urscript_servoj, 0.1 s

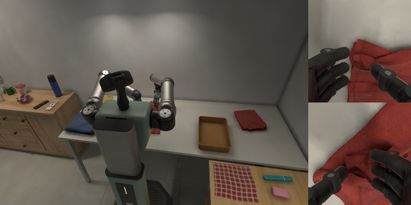R joints 100 -1 -128 47 -68 33 -6, 678 -87 77, -1 0 -100, -83 56 1, 30, tips 0 -24 145, 23 23 146, 0 23 147, -23 23 147. L joints 108 10 -112 126 -65 3 28, 350 15 76, 0 -1 -100, 100 9 0, 28, tips 0 24 145, 23 -22 147, 0 -22 146, -23 -22 147. Torso joints 675. Base. Camera -712 -354 1108, 79 18 -58, 18 -98 -7
servoj([1.7466, -0.0123, -2.2300, 0.8170, -1.1890, 0.5770, -0.0977]) # right
rq_move(194) # right
set_thumb([0.000, -0.024, 0.145]) # right
set_index([0.023, 0.023, 0.146]) # right
set_middle([0.000, 0.023, 0.147]) # right
set_ring([-0.023, 0.023, 0.147]) # right
servoj([1.8834, 0.1706, -1.9539, 2.1948, -1.1278, 0.0579, 0.4939]) # left
rq_move(198) # left
set_thumb([0.000, 0.024, 0.145]) # left
set_index([0.023, -0.022, 0.147]) # left
set_middle([0.000, -0.022, 0.146]) # left
set_ring([-0.023, -0.022, 0.147]) # left
set_torso([0.675])
set_base([0.000, 0.000, 0.0000])

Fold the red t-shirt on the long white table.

servoj([1.7155, -0.0645, -2.2755, 0.7084, -1.1796, 0.6234, -0.1199]) # right
set_thumb([0.000, -0.025, 0.145]) # right
servoj([1.8832, 0.1703, -1.9536, 2.1955, -1.1276, 0.0575, 0.4948]) # left
set_middle([0.000, -0.023, 0.147]) # left
set_ring([-0.023, -0.022, 0.146]) # left
set_base([0.000, 0.000, 0.0005])
